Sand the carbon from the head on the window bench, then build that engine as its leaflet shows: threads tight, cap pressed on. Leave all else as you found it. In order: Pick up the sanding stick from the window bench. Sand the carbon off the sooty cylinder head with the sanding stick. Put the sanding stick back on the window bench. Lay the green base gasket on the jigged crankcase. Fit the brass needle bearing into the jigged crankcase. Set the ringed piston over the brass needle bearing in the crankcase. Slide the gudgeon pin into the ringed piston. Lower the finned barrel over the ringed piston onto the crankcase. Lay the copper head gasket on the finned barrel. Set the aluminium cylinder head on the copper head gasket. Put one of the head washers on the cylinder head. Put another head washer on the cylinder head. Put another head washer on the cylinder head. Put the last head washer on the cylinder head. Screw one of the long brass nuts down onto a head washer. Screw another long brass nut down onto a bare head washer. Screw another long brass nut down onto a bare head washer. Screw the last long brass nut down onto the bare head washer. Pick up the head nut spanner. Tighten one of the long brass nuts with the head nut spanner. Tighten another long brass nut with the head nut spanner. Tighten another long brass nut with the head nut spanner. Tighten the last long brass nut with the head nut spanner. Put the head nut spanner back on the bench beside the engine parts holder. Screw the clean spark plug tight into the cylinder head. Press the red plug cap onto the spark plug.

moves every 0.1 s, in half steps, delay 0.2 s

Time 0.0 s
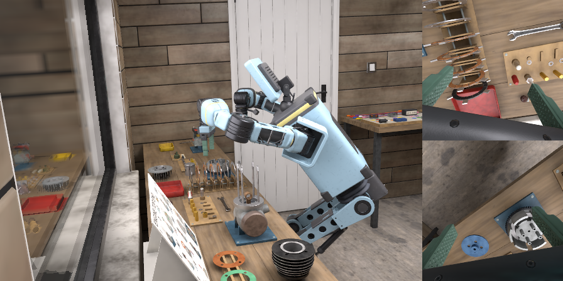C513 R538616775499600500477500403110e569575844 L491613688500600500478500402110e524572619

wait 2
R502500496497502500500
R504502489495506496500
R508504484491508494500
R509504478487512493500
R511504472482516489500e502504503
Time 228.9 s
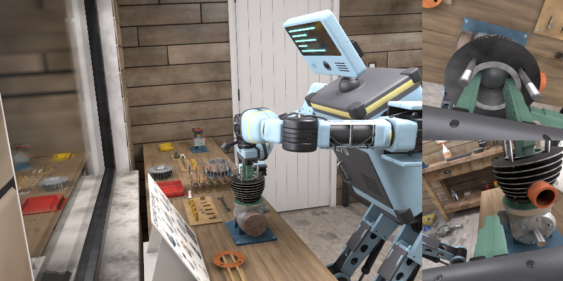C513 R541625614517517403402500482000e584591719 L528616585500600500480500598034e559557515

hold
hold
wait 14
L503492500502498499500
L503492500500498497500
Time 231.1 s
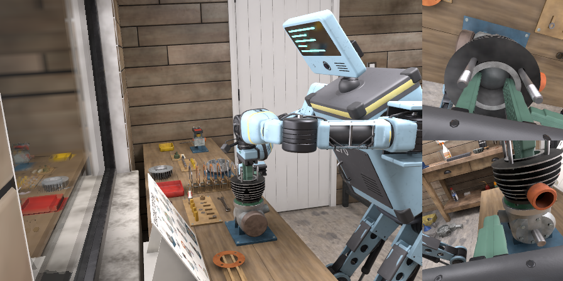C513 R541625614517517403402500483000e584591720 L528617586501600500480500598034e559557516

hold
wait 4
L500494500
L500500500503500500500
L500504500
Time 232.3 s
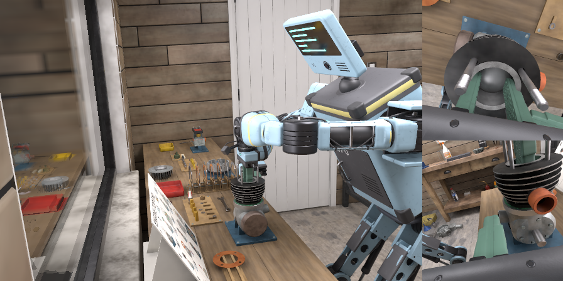C513 R541625614517517403402500482000e584591719 L528619586500600501480500598034e559559515

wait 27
L501500502501500502487
hold
hold
hold
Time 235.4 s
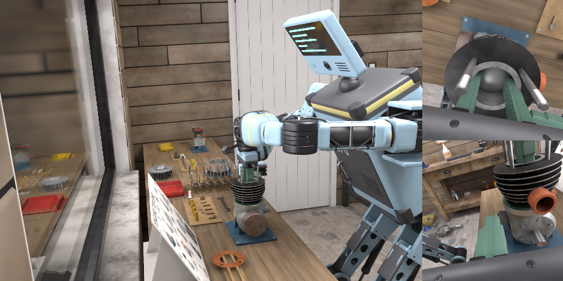C513 R541625614517517403402500482000e584591719 L528619585500600500480500598034e559559515

hold
L499482498
L500454500e503472498
L500432500e504460499
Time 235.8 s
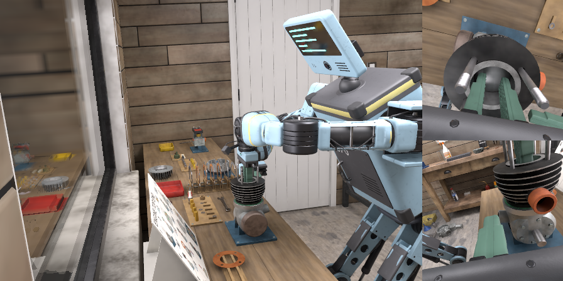C513 R542625614517517403402500482000e584591719 L528619586500600501480499598021e559559515

L499418498500500500540e506454501
L482434473502482499540e506466485
L457462440502454499540e507482467
L439504416500434497540e505502461
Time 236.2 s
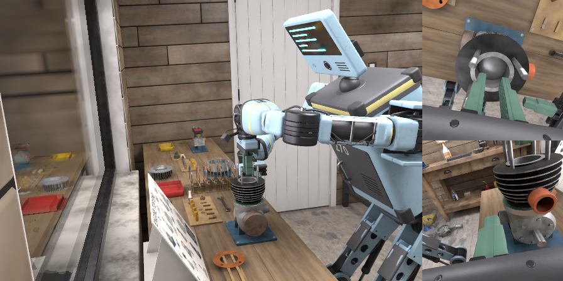C513 R542625614517517403402500482000e584591719 L528605585500600501480499598025e560551515

L433546413499428498540e504524462
L437576417500426500540e500536467
L441584422500428500528
L448590422500428500500
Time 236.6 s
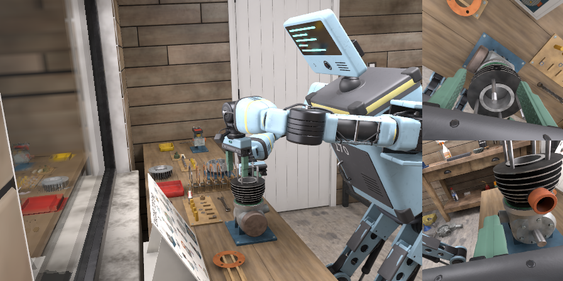C513 R542625614517517403402500482000e584591719 L516605569500600501440499580082e561551507

L458592422500428500500
L471594416500428500500
L485592414500428500500e514542459
L501582419500434500500
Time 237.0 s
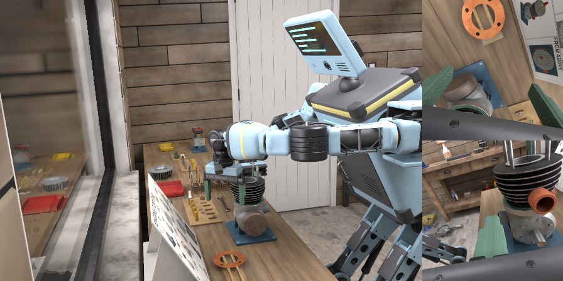C513 R541625614517517403402500483000e584591719 L505625552500600501407500536110e562562501

L514572429500444500500
L515560453500466500500
L510554480500486500500
L503538498
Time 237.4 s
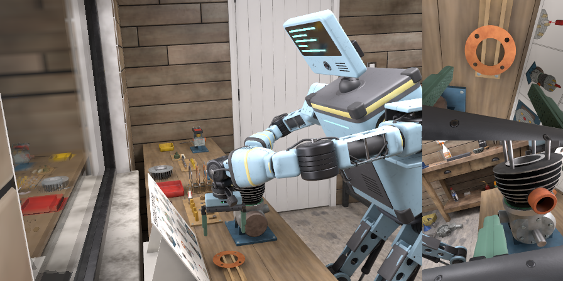C513 R541625614517517403402500483000e584591720 L505643535500600501401500487110e566571491

L498516501
hold
hold
L500502500
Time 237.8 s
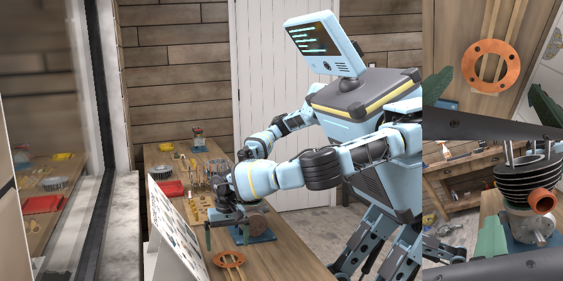C513 R541625614517517403402500483000e584591720 L506652532500600500402500480110e567575490

L503522500
L506544501
L504546499e500518510
L503534498498502501500
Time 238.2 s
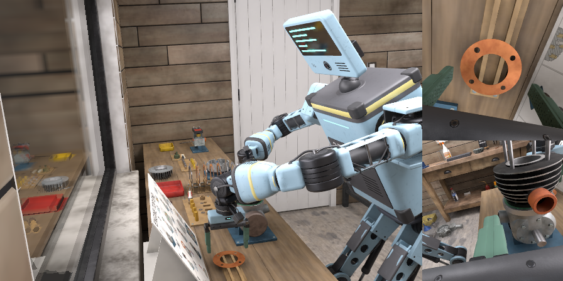C513 R542625614517517403402500482000e584591720 L506655532500600501402500481110e567576490

L502524499
L501522502
L500510500
hold
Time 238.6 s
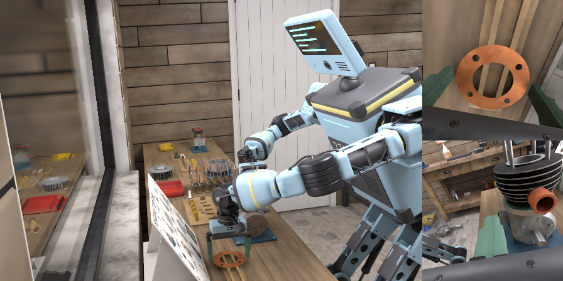C513 R542625614517517403402500482000e584591719 L507662532500600500402500481110e567580492

L500500500
L500500500500500500497
hold
L500500500500500500497
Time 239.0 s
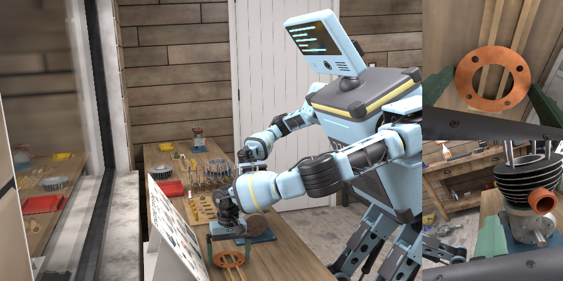C513 R542625614517517403402500482000e584591719 L507663532500600500402500481109e567581492

hold
L500500500500500500497
hold
L500500500500500500497
L500500500500500500497
L500500500500500500497
L500500500500500500497
L500500500500500500497
R497496502 L500496497500500500497
R484474512 L499480473500500500497
